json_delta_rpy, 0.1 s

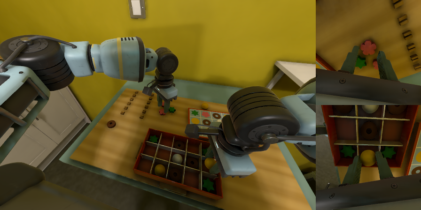R 376 -96 65, 0 0 -100, 97 26 0, 31. L 573 96 53, 0 0 -100, 66 75 0, 39. Base. Head 15 44. Camera 219 22 408, 70 19 -69, 27 -96 0

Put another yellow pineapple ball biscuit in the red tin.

{"right": {"position": {"x": 0.1, "y": -0.3, "z": -2.0}, "grip": 0.27}, "left": {"position": {"x": 0.0, "y": 0.1, "z": -6.7}}}
